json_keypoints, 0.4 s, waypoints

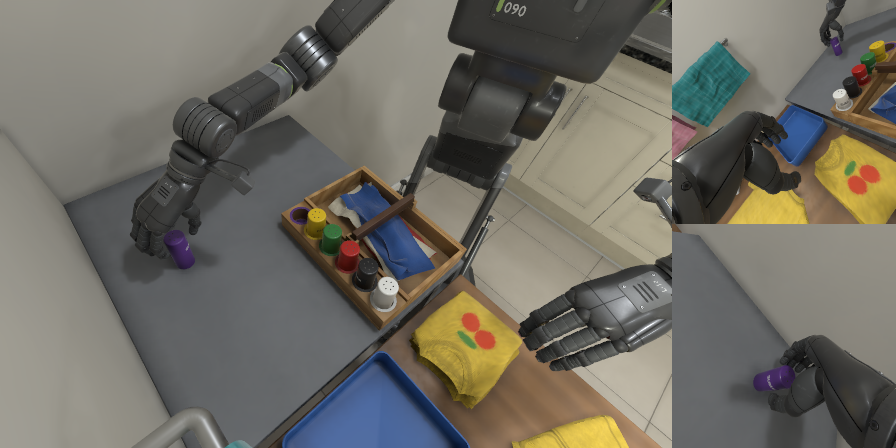R 603 -407 75, -2 -14 -99, 99 -17 0, 49, tips 15 15 124, 20 79 126, 4 79 125, -13 80 121, -27 82 109. L 510 179 193, 12 -12 -99, -69 70 -17, 55, tips 15 -12 124, 21 -82 125, 4 -82 125, -13 -83 122, -27 -85 109. Base. Camera 810 -18 608, -58 -24 -78, -47 88 8
{"right": {"points": [605.7, -390.9, 194.1, 568.7, -401.3, 75.3, 637.1, -412.8, 75.2], "thumb": [15.1, 14.9, 124.4], "index": [20.4, 79.1, 125.5], "middle": [4.0, 79.4, 125.4], "ring": [-12.6, 80.0, 121.4], "little": [-27.1, 82.0, 109.2]}, "left": {"points": [495.4, 193.6, 311.0, 483.9, 205.1, 186.3, 535.9, 152.5, 199.3], "thumb": [15.3, -11.7, 124.4], "index": [21.0, -81.5, 125.0], "middle": [4.0, -82.0, 125.0], "ring": [-12.6, -82.7, 121.5], "little": [-27.2, -84.6, 109.3]}, "base": [0.0, 0.0, 0.000]}

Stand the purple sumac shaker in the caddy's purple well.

{"right": {"points": [605.9, -390.2, 191.2, 570.1, -401.0, 72.3, 636.2, -412.1, 72.3], "thumb": [15.0, 17.8, 124.3], "index": [21.3, 77.3, 125.6], "middle": [3.9, 78.3, 125.4], "ring": [-12.6, 77.0, 121.3], "little": [-27.1, 78.9, 109.2]}, "left": {"points": [495.4, 193.8, 310.9, 483.8, 205.4, 186.2, 536.1, 152.5, 199.3], "thumb": [14.6, -12.1, 124.4], "index": [21.0, -81.3, 125.0], "middle": [4.0, -82.2, 125.0], "ring": [-12.8, -82.3, 121.6]}, "base": [0.1, -0.1, 0.000]}
